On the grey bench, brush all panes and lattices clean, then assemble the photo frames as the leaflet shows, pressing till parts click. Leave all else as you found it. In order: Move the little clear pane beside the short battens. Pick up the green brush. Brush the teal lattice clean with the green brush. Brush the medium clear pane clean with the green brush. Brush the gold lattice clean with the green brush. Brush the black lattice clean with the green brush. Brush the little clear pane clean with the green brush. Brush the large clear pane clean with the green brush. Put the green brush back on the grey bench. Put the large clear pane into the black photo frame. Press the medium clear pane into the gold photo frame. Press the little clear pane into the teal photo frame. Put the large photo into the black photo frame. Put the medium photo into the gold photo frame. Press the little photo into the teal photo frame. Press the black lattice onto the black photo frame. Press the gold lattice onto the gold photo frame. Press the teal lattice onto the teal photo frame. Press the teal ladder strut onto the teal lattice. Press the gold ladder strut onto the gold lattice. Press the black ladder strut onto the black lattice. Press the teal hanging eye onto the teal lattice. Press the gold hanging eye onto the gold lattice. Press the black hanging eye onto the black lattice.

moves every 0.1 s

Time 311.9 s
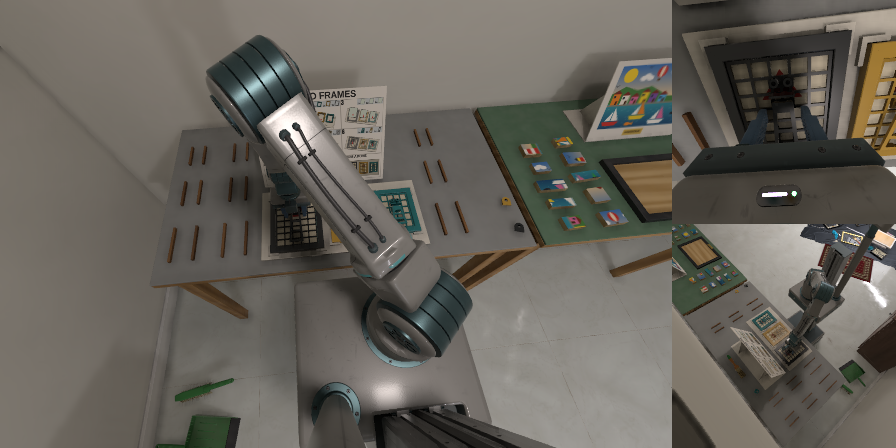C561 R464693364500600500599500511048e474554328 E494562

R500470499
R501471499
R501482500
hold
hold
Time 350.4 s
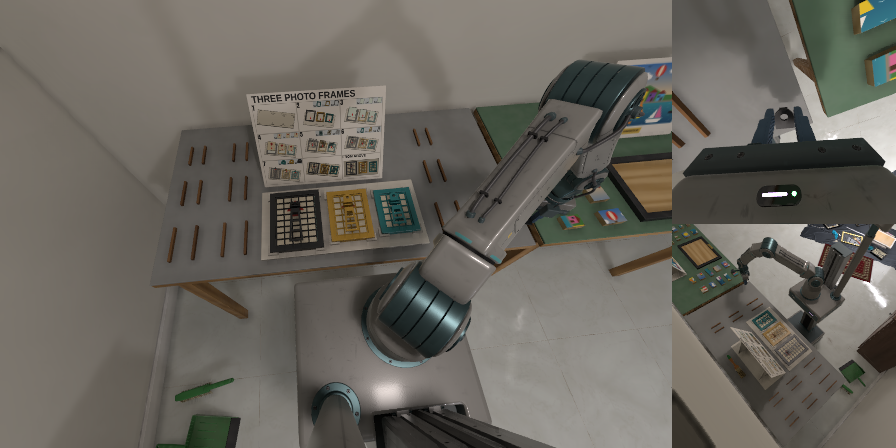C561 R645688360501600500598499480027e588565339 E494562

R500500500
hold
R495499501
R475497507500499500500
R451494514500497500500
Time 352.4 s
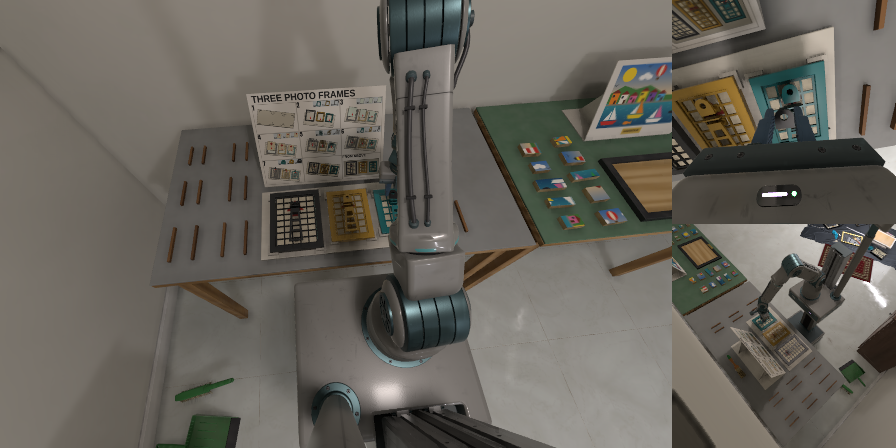C561 R541682378500600501600500498027e522544345 E494562

R434501505500497500500
R434502505500497500500
R434503504500496500500
R434504503500496500500
R434504502500497501500e453510486
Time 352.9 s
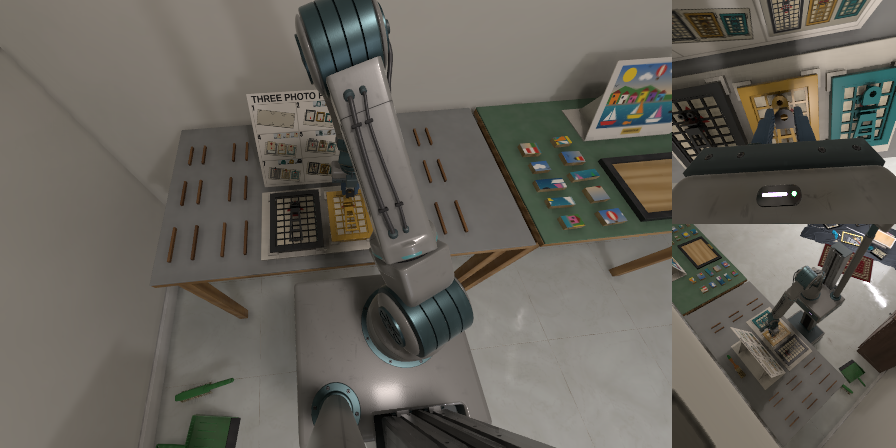C561 R504683380501600500600499505027e499546340 E494562

R434504502500497501500e455512485
R434505501500496500500e458513484
R436506500500496500500e462514484
R438506499501497501500
R446505498501498501500
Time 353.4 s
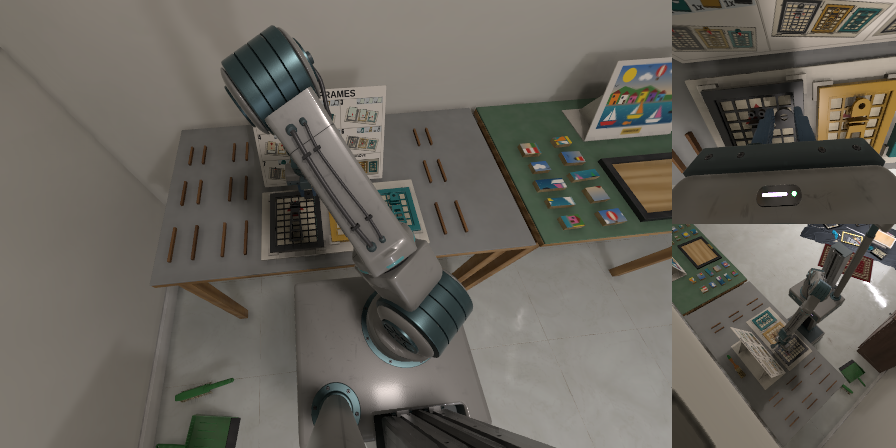C561 R471686379500600500599500510027e477554332 E494562

R455504498500498500500
R474502499
R490502500500499500500
hold
hold
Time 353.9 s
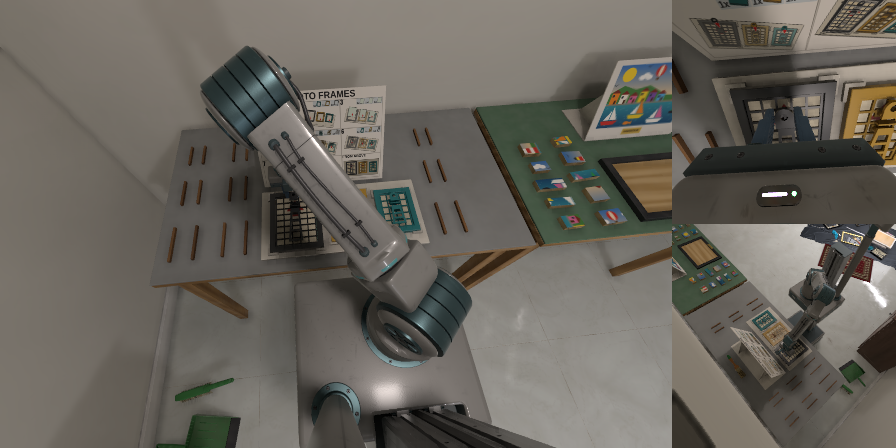C561 R461687379500600500599500512027e470557329 E494562

hold
hold
R501499500
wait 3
R500504500
R500507500
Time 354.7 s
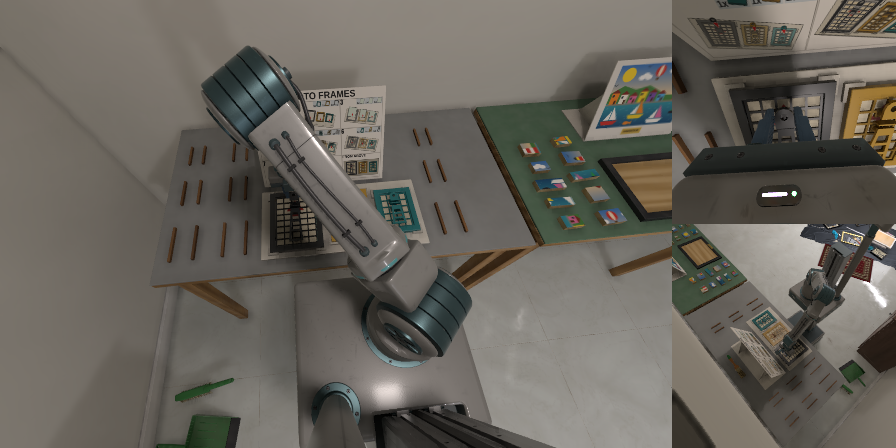C561 R462688379500600500599500512027e471557329 E494562

R500508500
R500507500
hold
hold
R501500501
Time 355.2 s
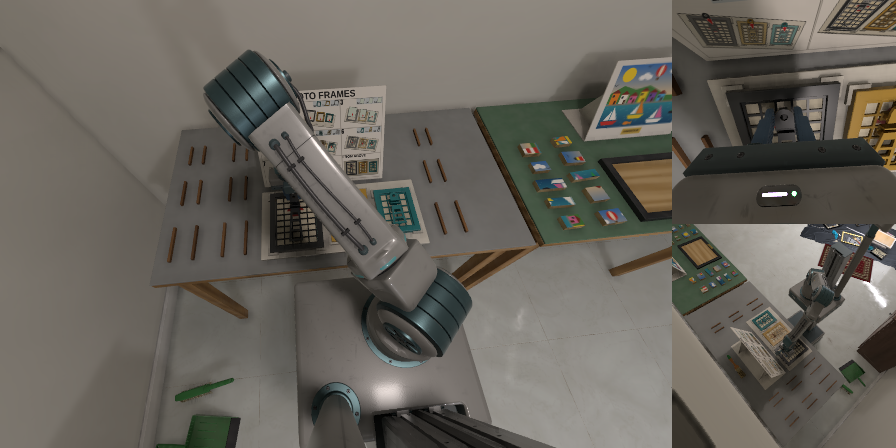C561 R461690379500600500599500512027e470559330 E494562

hold
hold
hold
R500503500
R500507500
R500509500
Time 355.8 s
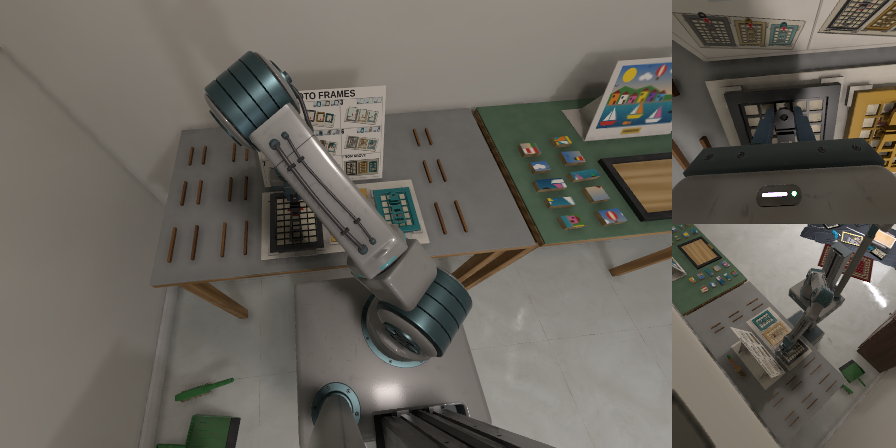C561 R462691379500600500599500512027e470560331 E494562

R500509499
hold
hold
R500500499
R500497499
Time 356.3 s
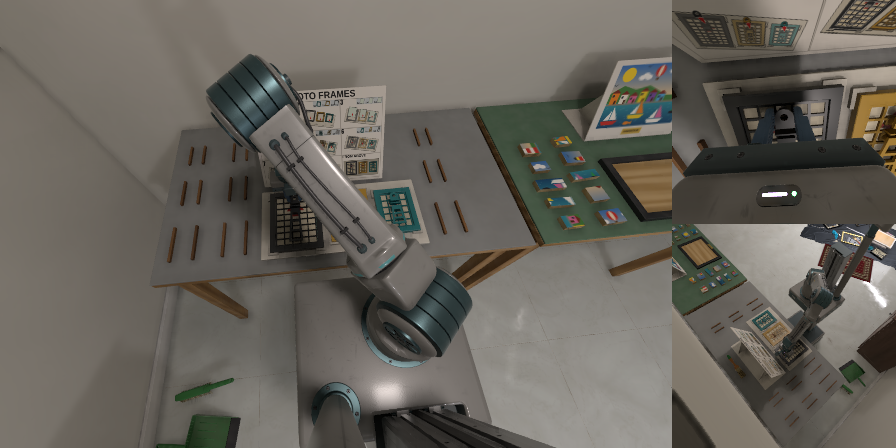C561 R462693379500600501599500512027e470561331 E494562

R500494499
R500492499
hold
hold
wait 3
R500501499
